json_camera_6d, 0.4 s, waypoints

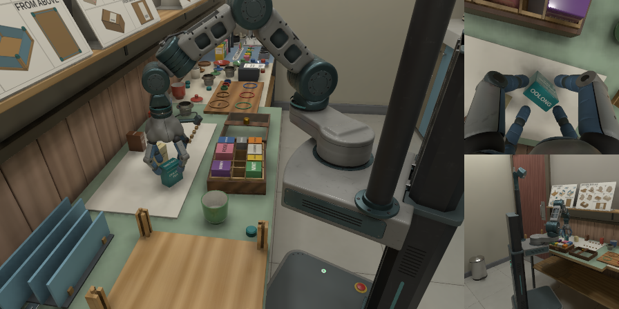R -188 25 944, 3 84 54, -61 44 -66, 69, tips 0 -43 158, 44 0 157, 0 44 158, -44 0 158. Base. Camera 600, -2 -84 -54
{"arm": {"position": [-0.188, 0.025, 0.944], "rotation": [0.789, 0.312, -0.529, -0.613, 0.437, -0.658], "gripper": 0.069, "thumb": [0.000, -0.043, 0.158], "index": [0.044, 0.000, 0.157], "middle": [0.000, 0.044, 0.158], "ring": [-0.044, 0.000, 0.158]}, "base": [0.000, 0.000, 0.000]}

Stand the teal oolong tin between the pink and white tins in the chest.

{"arm": {"position": [-0.188, 0.031, 0.948], "rotation": [0.789, 0.313, -0.528, -0.614, 0.436, -0.658], "gripper": 0.041, "thumb": [0.000, -0.038, 0.157], "index": [0.023, 0.000, 0.157], "middle": [0.000, 0.038, 0.157], "ring": [-0.023, 0.000, 0.158]}, "base": [0.000, 0.000, 0.000]}
